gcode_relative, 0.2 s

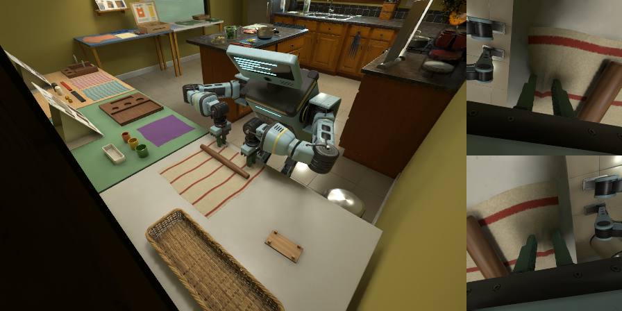R 434 -118 14, 1 0 -100, -100 0 -1, 26. L 445 105 13, 0 0 -100, 100 -1 0, 25. Base. Camera 1079 597 737, -55 -53 -65, -69 72 -1

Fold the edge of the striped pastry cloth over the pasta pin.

T1 G91 G1 X4.8 Y0.3 Z1.1 A0.0 B0.4 C0.0 S15.6
T2 G91 G1 X3.9 Y0.5 Z0.1 A0.0 B-0.3 C0.0 S15.1
